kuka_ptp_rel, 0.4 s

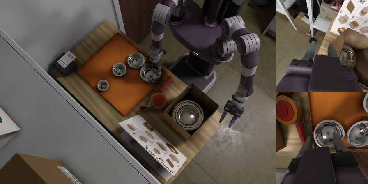R joints -17 15 49 109 -2 -11 12, 379 -89 949, 29 10 -95, 13 -99 -6, 70. L joints 59 -7 57 104 -69 -35 34, 368 468 1096, 74 19 -65, 26 -97 1, 45. Torso joints 812. Base. Camera 853 399 2649, -17 -26 -95, -69 72 -7

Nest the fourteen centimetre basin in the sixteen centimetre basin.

R: PTP_REL {A1 2.35, A2 2.53, A3 0.72, A4 -0.41, A5 0.29, A6 -2.53, A7 -0.52}
L: PTP_REL {A1 0.00, A2 -0.05, A3 0.02, A4 0.03, A5 0.01, A6 0.00, A7 -0.01}
